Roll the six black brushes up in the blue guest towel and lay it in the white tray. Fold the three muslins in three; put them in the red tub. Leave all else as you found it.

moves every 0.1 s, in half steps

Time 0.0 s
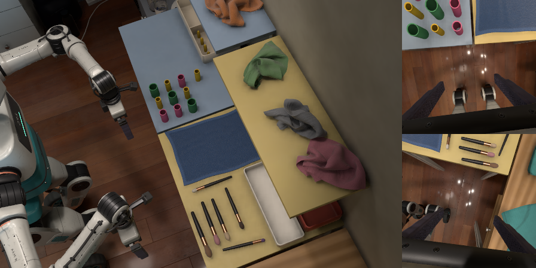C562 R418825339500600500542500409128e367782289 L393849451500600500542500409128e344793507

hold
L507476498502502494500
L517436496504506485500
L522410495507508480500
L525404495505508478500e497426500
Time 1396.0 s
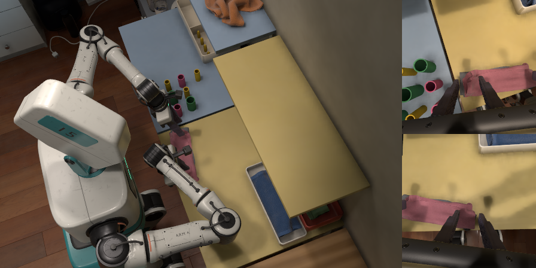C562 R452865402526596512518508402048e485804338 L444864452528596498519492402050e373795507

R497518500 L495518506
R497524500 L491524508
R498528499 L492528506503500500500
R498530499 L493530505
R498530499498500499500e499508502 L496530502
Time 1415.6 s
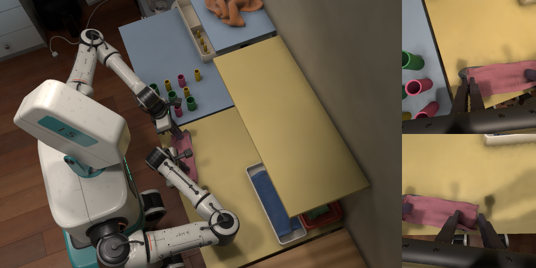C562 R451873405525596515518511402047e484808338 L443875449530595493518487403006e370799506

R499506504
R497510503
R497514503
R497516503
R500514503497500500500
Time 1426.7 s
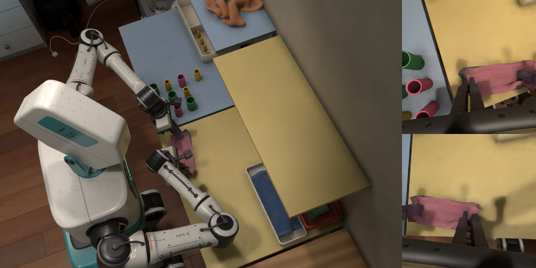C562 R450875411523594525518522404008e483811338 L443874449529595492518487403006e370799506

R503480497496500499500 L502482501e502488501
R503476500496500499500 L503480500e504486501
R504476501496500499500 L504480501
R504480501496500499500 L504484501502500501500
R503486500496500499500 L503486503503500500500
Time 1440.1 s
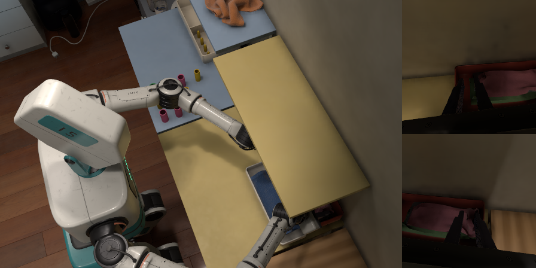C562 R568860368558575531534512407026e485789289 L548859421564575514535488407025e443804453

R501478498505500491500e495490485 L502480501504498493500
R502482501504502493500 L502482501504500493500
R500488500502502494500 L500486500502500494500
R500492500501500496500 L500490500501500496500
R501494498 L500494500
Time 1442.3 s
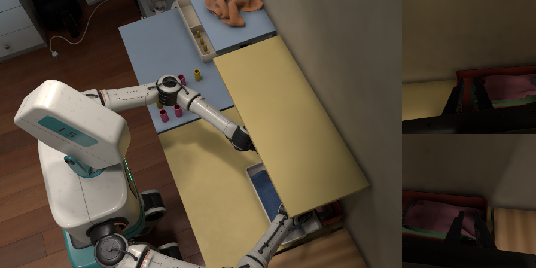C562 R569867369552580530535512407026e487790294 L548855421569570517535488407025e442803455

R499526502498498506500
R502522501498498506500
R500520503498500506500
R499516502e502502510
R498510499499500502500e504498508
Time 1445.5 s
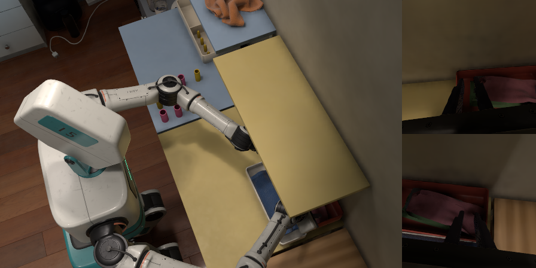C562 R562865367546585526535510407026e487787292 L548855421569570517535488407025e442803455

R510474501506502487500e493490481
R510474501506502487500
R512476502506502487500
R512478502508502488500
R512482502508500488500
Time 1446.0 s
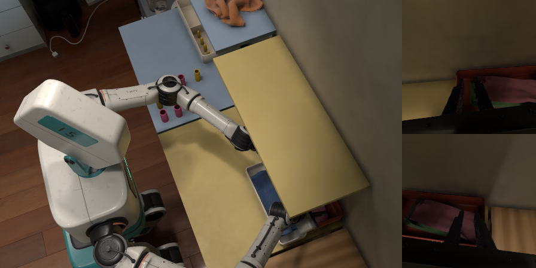C562 R565858368557577530534511407026e485786288 L548855421569570517535488407025e442803455

R513484500505500488500
R512486502503502490500
R512488502504502493500
R507494501
R506496500503500497500
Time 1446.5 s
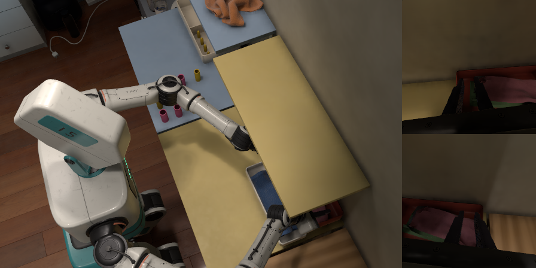C562 R568855368563571533535512407026e484787286 L548855421569570517535488407025e442803455

hold
hold
hold
R497500497 L498500499
R493500496498500499503 L494500498
R487500494 L487500497e495508509
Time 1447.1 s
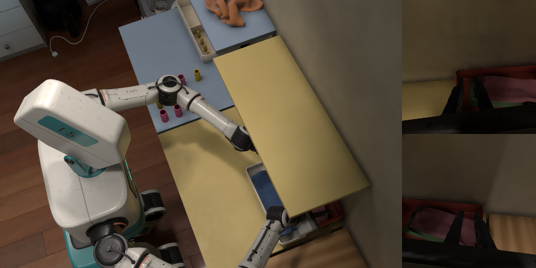C562 R567855367563570533535512407026e484787285 L548855421569570517535488407025e442803455

R481500492500500500504 L480500493500498500503e492514509
R475498489 L474498491e492510512
R469498487498500499506 L469498487501500498506e493504515
R463498485 L462500486e492502519
R459496481500500500504 L456498487501500498504
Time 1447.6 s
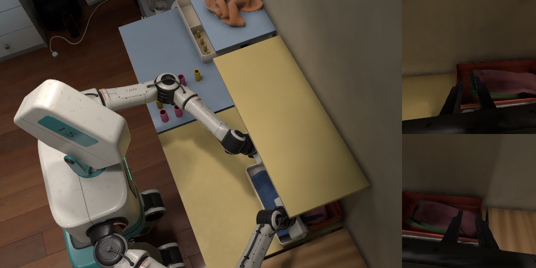C562 R560855364564570532535511407032e481787279 L540854418570570518535488407031e440805459

R454494480500500500500 L452494485503500500500
R450494479498500499504e479496463 L449494483502500501504
R447494476498500499500e477496465 L446492483502500501500
R445492475498500499504e474498462 L443492483502500501505
R444490476e474498462 L440490481504500501500
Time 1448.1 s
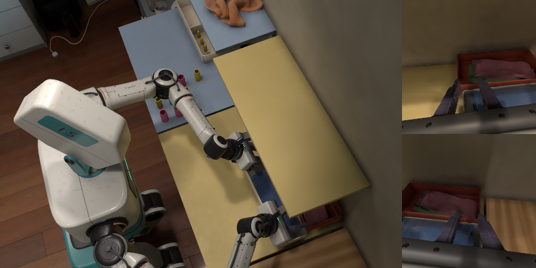C562 R546852358565569532535510407044e474787269 L526852413570569518535490407044e438806464

R443490475497500500505e473498464 L439490482504498501505
R443488475e472498465 L440488484
R443488475497500500505e470498467 L440488484500500503506
R445484475497500500500e471496470 L442484485502500504500e499498504
R448484474496500502505 L442482488502500504505e507468504
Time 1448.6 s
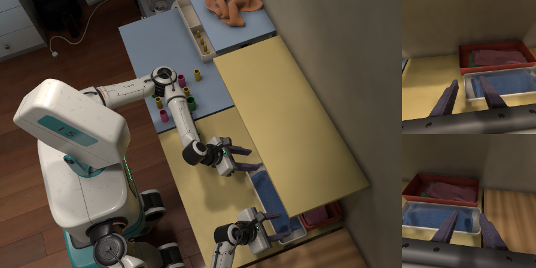C562 R530849351565569530535508407054e466786260 L509849409569570520535492407055e437805466

R451482477495500503500 L447480489502500504500e512448502
R453480478495500503505 L448480493503500505504e509450502
R456482481 L451482493502500507500e508452496
R460482482497500503503 L457482492500500506503e506456500
R467484483496500505500 L462484492500500506500e504470498
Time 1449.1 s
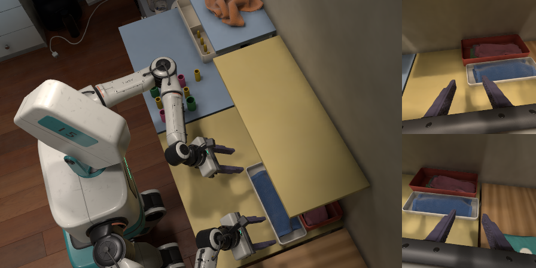C562 R518844345564572528535505406067e458785254 L495843406566572521535495406067e439792466

R472486487496500505500 L467486496500500506500e504470495
R477488491 L473488495500500506500
R482490490499500502503 L479490497500500503503
R488492492 L486492498500500503500e501488498
R493496496499500502500 L493496499e500482500
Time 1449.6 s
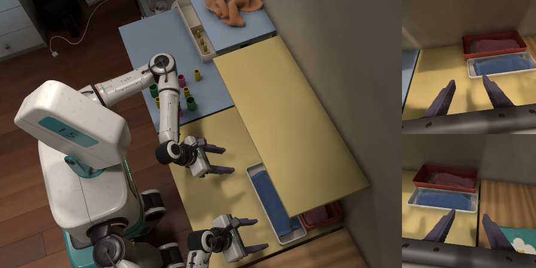C562 R512840342562574526535504406070e454785251 L488840405564574521535497406070e439787466

R496500499499500502500 Le501490498
hold
hold
hold
hold
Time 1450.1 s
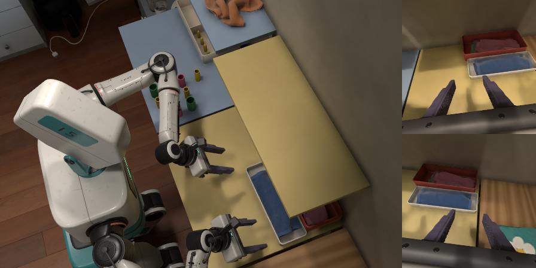C562 R511840342562574526535504406070e454785251 L488840405563574521535497406070e439786466

hold
hold
hold
hold
hold
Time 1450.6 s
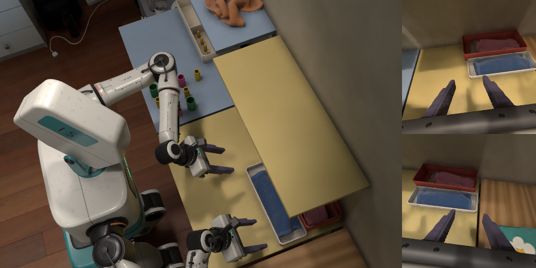C562 R511840342562574526535504406070e454785251 L488840405563574521535497406070e439786466

done
